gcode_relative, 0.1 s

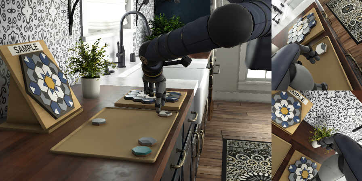R 440 35 1329, 0 0 -100, 100 0 0, 96, tips 15 -12 123, 21 106 124, 4 106 125, -13 107 122, -28 104 102. L 399 220 985, 1 -7 -100, -13 99 -7, 55, tips 15 -12 124, 23 -82 125, 6 -82 125, -10 -41 66, -21 -39 59. Camera 148 1341 1283, 28 -94 -21, -96 -28 0

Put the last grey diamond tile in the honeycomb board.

T2 G91 G1 X-1.0 Y23.0 Z-0.1 A0.5 B0.1 C0.2 S54.4
